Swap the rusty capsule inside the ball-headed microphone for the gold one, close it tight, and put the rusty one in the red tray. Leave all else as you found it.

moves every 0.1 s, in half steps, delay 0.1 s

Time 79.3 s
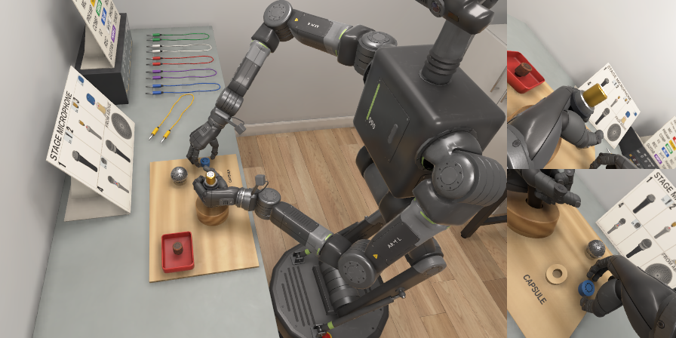C547 R467729467500600500416500445042t515519624i524576626m506576626r490540566l479539559e526635532 L467704430434494575575500566009t515484624i517459587m505462571r490466565l480468563e576703361

R504500499
hold
hold
hold
R502498499500498500500t500504500i500494500m500494500
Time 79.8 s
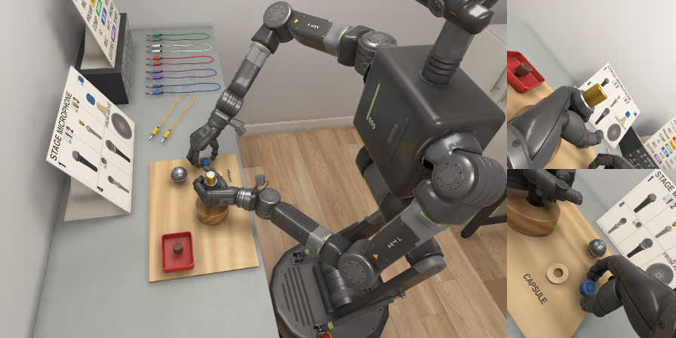C547 R467729467500600500416500445042t515519624i524576626m506576626r490540566l479539559e526635532 L467704430434493575575500566009t515484624i517459587m505462571r490466565l480468563e576703361

hold
Rt500504500i500494500m500494500
Rt500504500i500494500m500494500
Ri500494500m500494500
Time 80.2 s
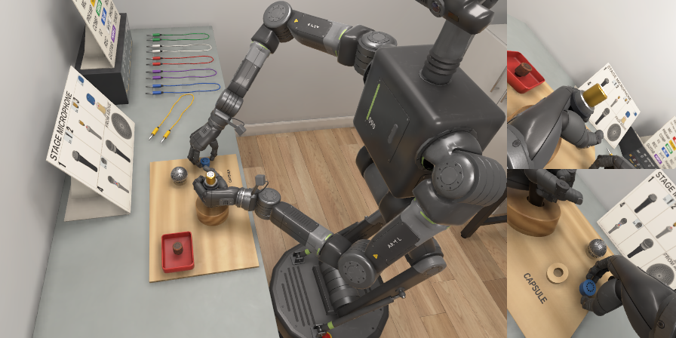C547 R467729467500600500417500445032t515522624i524569626m506570626r490540566l479539559e526635532 L467704430434493575575500566009t515484624i517459587m505462571r490466565l480468563e576703361

Rt500503500i500494500m500494500
Rt500501500i500498499m500499499
Rt500507499i499497499m500498499r500500499l500500499
Rt501513497i499496498m500496497r500500497l500500497
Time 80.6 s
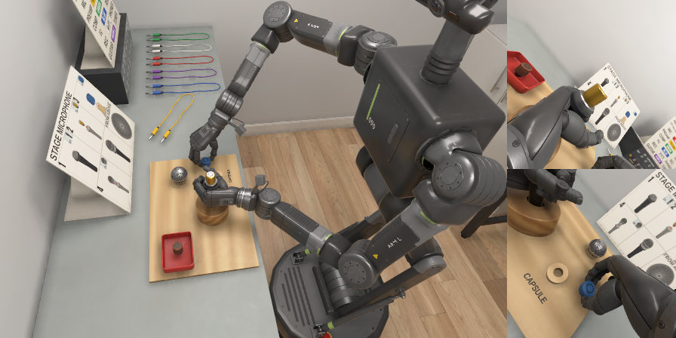C547 R467729467500600500417500445028t515522625i524565626m506566626r490540566l479539559e526635532 L467704430434493575575500566009t515484624i517459587m505462571r490466565l480468563e576703361

R501496498t501516496i499494498m500494497l501500497
R501486498i499493498r500500497
R501470498i499492498m500492498r500500497l501501497
R503442495500502500500
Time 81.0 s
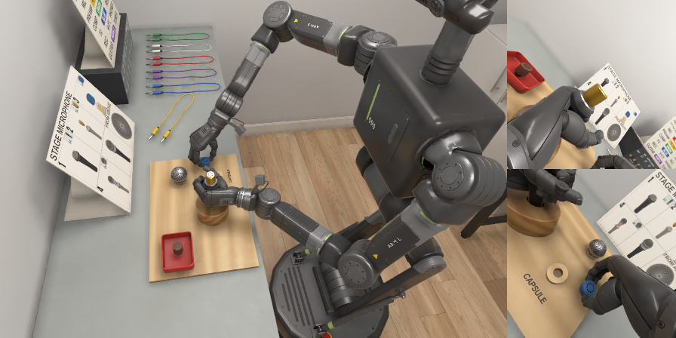C547 R467728467500600500417500445026t515525624i524566625m506566625r490540562l479539556e526634532 L467704430434493575575500566009t515484624i517459587m505462571r490466565l480468563e576703361

R505414490r500500497
R507392481r500501497l500500498
R508382472e511442509
R511376459e504444499
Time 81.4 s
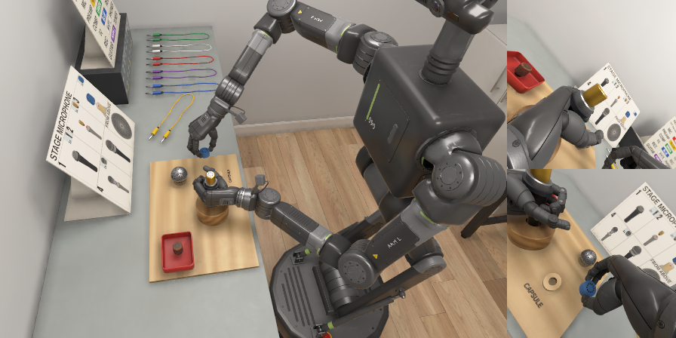C547 R467710465500600500416500445026t515525624i524565625m506566625r490541559l479540553e529624535 L467704430434493575575500566009t515484624i517459587m505462571r490466565l480468563e576703361

R513380446r500501498l500501498e497444490
R516390428
R520400413
R524418399r499501499l500501499
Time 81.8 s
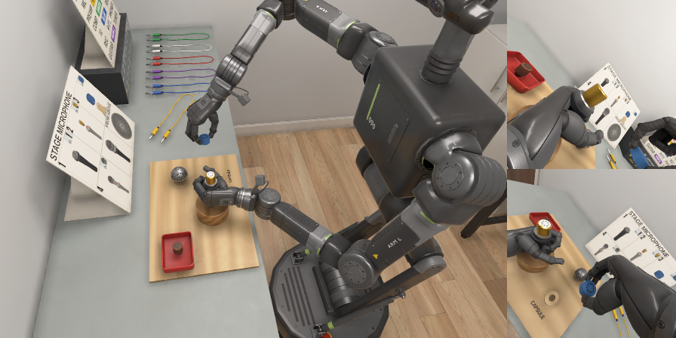C547 R470688454500600500416500445026t515525624i524565625m506565625r490542557l478541551e526614531 L467704430434493575575500566009t515484624i517459587m505462571r490466565l480468563e576703361

R527436387
R527460381e450464417
R527484381
R521510397
